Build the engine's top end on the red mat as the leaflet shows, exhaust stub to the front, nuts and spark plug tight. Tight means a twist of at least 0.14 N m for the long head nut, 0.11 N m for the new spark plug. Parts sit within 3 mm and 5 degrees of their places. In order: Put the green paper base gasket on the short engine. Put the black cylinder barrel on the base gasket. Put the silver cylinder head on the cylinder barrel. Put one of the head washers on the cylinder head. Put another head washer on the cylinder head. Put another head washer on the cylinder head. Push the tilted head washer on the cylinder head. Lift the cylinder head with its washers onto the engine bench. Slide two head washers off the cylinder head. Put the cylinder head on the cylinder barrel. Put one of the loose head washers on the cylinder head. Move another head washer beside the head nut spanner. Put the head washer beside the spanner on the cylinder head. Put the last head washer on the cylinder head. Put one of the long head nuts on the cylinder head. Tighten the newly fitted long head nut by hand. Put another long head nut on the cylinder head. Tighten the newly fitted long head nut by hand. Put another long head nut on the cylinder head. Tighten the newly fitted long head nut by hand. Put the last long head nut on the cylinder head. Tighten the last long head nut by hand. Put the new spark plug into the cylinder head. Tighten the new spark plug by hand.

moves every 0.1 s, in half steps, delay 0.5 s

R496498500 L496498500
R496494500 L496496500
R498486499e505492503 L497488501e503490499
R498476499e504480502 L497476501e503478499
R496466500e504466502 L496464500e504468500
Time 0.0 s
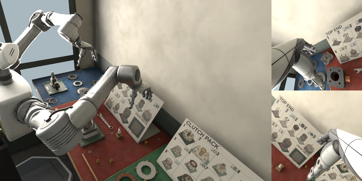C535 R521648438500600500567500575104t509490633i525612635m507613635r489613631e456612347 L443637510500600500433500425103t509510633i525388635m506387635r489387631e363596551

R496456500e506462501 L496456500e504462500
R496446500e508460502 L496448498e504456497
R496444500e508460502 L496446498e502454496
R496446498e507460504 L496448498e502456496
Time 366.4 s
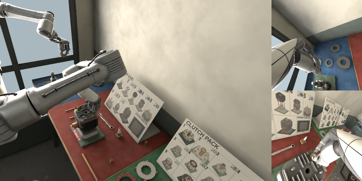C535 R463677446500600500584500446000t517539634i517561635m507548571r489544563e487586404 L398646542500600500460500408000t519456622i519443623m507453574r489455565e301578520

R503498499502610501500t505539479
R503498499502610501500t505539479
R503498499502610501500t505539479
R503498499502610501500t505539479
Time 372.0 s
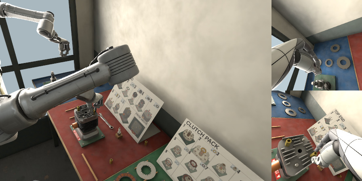C535 R463677446500600500535500594007t516533634i516567636m507547580r489543571e496566375 L397646542500600500460500408000t519455622i519442624m507453574r489455565e301578520

R499500497500548500500t502523491i504477490m500500497r500500497e493514535
R499500497500576500500t504537482i507464480
R497500496500596500500t505541478i508461476m500500496r500500497
R496498498501606498500t506542477i508461476m500500497r500500497e468532587
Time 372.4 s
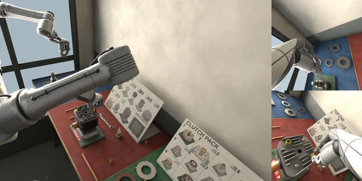C535 R463677446500600500537500593002t516537635i517564636m507547580r489543571e496567376 L398646542500600500460500408000t519455622i519442624m507453574r489455565e301578520

R496498498499608497500t506542477m500500497r500500497
R498498499499610497500t505542477m500500497r500500497
R498498499500610500500t505541478m500500497r500501497
R500498500501610498500t505541478m500500497r500501497
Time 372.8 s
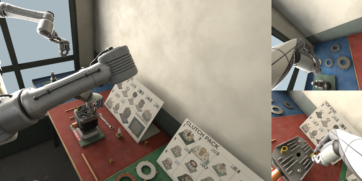C535 R464677446499600500564500577000t516538634i518561635m507547578r489544569e495569381 L398646542500600500460500408000t519455622i519442624m507453574r489455565e301578520

R500498500500610500500t506541478m500500497r500501497
R499498502500608500500t506541478m500500497r500501497
R500498500500608500500t506541478m500500497e498544517
R500500500500610500500t506541478m500501498r500501499e496522512
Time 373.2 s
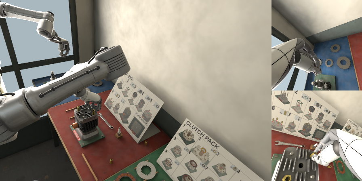C535 R463678446500600500599500511000t517539634i517561635m507547574r489544566e489576397 L397646542500600500460500408000t519455622i519442624m507453574r489455565e301578520

R502500501500610500500t506541478m500501498r500501499
R502498501501610498500t506541478e514532490
R503498499502610501500t505540478
R503498499502608501500t505540478
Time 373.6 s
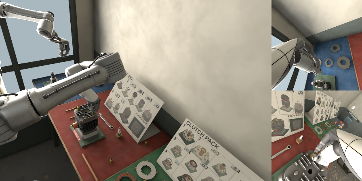C535 R463678446500600500579500438000t517539634i517561635m507547570r489545562e487586404 L397646542500600500460500408000t519455622i519442624m507453574r489455565e301578520

R503498499502608501500t505540478
R504498497503610499500t505540478
R504498497503612499500t505540478i509459475
R504498497502610501500t505540478
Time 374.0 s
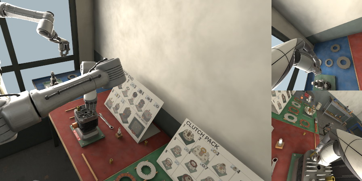C535 R462678446502600499503499400000t517539634i517562636m507549568r489546560e490594402 L397646542500600500460500408000t519455622i519442624m507453574r489455565e301578520

R504498497502610501500t505540478
R504498497502610501500t505540478
R503498495504610502500t505540478
R503498495504610500500t505540478
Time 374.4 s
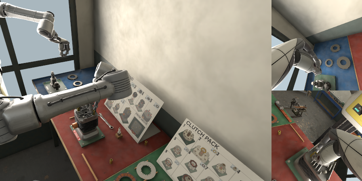C535 R463678447501600499440500420000t517540634i517562636m507549568r489546560e496598394 L398646542500600500460500408000t519455622i519442624m507453574r489455565e301578520

R503500495503610499500t505540478
R502498496502610501500t505540478
R500498496504602502500t505540478 L499498497
R500498496504566502500t505540478
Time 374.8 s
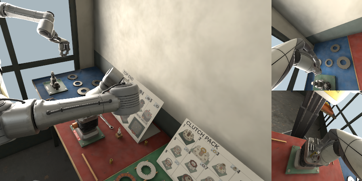C535 R463678447501600498401501486000t517540634i517562636m507549568r489546560e504600377 L398646542500600500460500408000t519455622i519442624m507453574r489455565e301578520

Rt505540478
R499498497503506499500t505540478
Rt505540478
Rt505540478
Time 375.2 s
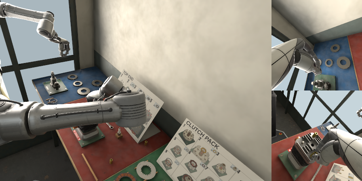C535 R463678447500600498426501567000t517540634i517562636m507549568r489546560e507590358 L397646542500600500460500408000t519455622i519442624m507453574r489455565e301578520

Rt503531486i506468484
R499498497498498499500t501511496i502488496
R499498497498494499500t500499500i500501500
R499498497500476500500
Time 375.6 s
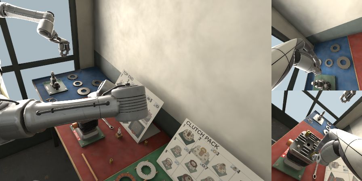C535 R463678447499600500441500581000t517539634i517562636m507549568r489546560e507586357 L398646542500600500460500408000t519455622i519442624m507453574r489455565e301578520

R500498496500452500500i500501500
R500500496500424500500t500500499
R499500497500404500500t500498499i500502499
R498500499499394502500t499495500i499504499m500499503r500499503
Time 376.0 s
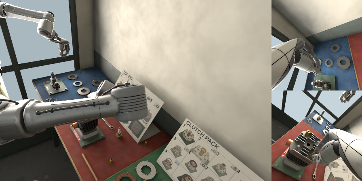C535 R463678447500600499440500580001t517538634i517562636m507549568r489546560e507587358 L398646542500600500460500408000t519455622i519442624m507453574r489455565e301578520

R498500499497392501500m500499505r500498506
R496498498498390499500t499498501m500499509r500498508
R496498498498390499500i499500500r500498507e462498607
R497498496499392497500i500499500r500499505
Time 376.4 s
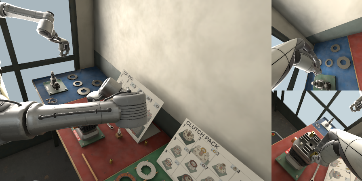C535 R463678446500600499418501557003t516537634i517565636m507549568r489546560e508595359 L398646542500600500460500408000t519455622i519442624m507453574r489455565e301578520

R499498497499392497500m499500502
R499498497497392496500i500499500m499500502
R499498497497390496500m500500502r500500501
R500498496499390497500m500500502
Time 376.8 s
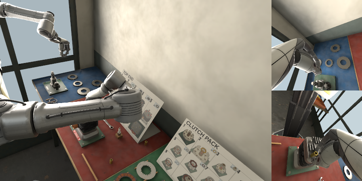C535 R463678447500600500403500475009t516533634i516569635m507547575r489544567e503602380 L398646542500600500460500408000t519455622i519442624m507453574r489455565e301578520

R500498496499390497500m500500502
R500498496500390496500e461456545
R500498496500392496500
R500498496499392497500
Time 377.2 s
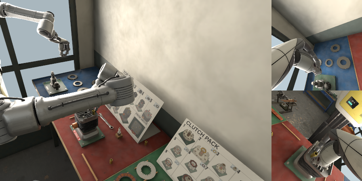C535 R463678447499600500449500414009t516533634i516569635m507547578r489543571e494599396 L398646542500600500460500408000t519455622i519442624m507453574r489455565e301578520

R502498496501392498500
R502496496501390498500
R502496496501390498500
R501498498501392498500
